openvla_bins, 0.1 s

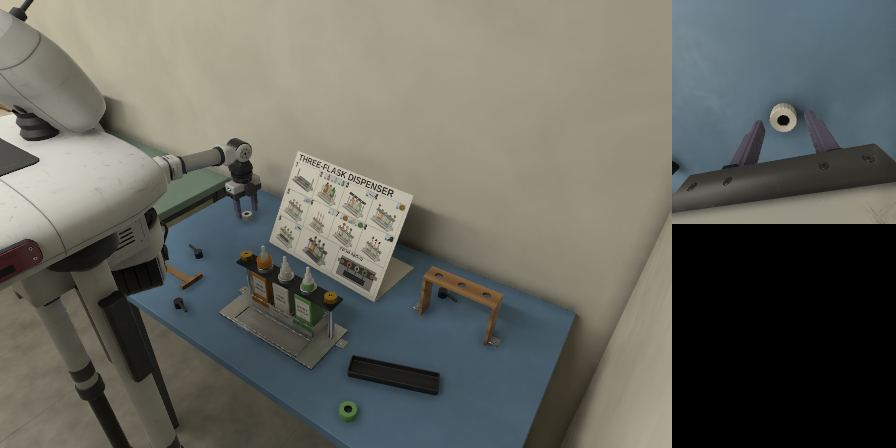R -304 -45 1549, 1 84 55, 68 -41 61, 56. Base. Camera 852, -1 -83 -56

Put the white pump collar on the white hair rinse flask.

128 131 130 128 128 128 130 128 128 128
